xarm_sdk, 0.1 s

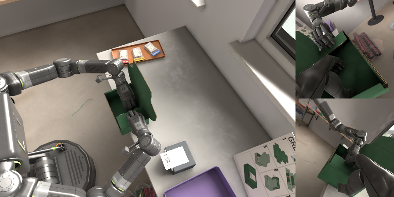R 586 -105 827, -1 38 -93, -2 93 38, 70, tips 15 16 124, 21 99 126, 4 104 125, -12 102 122, -27 90 108. L 601 58 776, 1 -1 -100, -6 100 -1, 68, tips 15 -4 124, 21 -89 125, 4 -85 125, -12 -87 121, -27 -89 109. Base. Camera 480 -507 1817, 21 45 -87, 92 -40 1
right.set_servo_cartesian([586.3, -105.0, 826.6, 157.7, 0.0, -178.7])
right.set_gripper_position(621)
right.move_thumb(15.2, 16.3, 124.2)
right.move_index(20.9, 98.6, 125.8)
right.move_middle(4.3, 104.2, 125.4)
right.move_ring(-12.5, 101.8, 121.8)
right.move_little(-27.5, 89.6, 108.3)
left.set_servo_cartesian([601.2, 58.3, 776.5, -179.6, 0.6, -176.7])
left.set_gripper_position(603)
left.move_thumb(15.5, -4.0, 123.8)
left.move_index(20.6, -89.1, 125.1)
left.move_middle(4.2, -85.0, 124.6)
left.move_ring(-12.2, -87.0, 121.3)
left.move_little(-27.5, -89.4, 109.2)
base.move(0.0, 0.0, 0.0)

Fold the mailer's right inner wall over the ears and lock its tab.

right.set_servo_cartesian([587.2, -97.1, 824.5, 160.2, 0.0, -178.7])
right.set_gripper_position(508)
right.move_thumb(15.2, 24.3, 123.2)
right.move_index(20.9, 91.6, 125.8)
right.move_middle(4.3, 99.9, 125.4)
right.move_ring(-12.5, 100.9, 121.8)
right.move_little(-27.3, 97.2, 106.5)
left.set_servo_cartesian([599.6, 61.3, 755.3, -179.9, -0.1, -176.7])
left.set_gripper_position(474)
left.move_thumb(15.5, -11.0, 124.8)
left.move_index(20.5, -85.2, 125.6)
left.move_middle(4.2, -86.1, 125.6)
left.move_ring(-12.1, -87.1, 121.3)
left.move_little(-27.5, -89.4, 109.4)
